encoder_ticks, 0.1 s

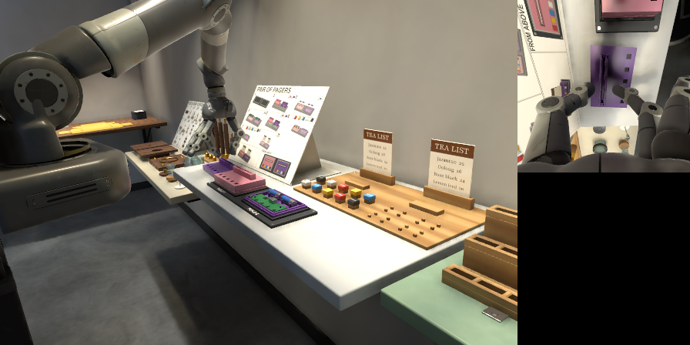R joints 1 62 55 78 -80 88 -130, 612 295 65, -4 -13 -99, -96 26 0, 30, tips 0 -28 176, 30 122 159, 0 25 178, -30 125 157. Torso joints 783. Base. Camera -45 -681 327, 61 74 -29, 76 -65 -7
2061,2752,2678,2941,1137,3054,571,30,0,-28,176,30,122,159,0,25,178,-30,125,157,783,0,0,2048

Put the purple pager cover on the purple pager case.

2060,2757,2675,2940,1136,3049,573,30,0,-28,176,30,126,156,0,25,178,-30,124,157,783,0,0,2048
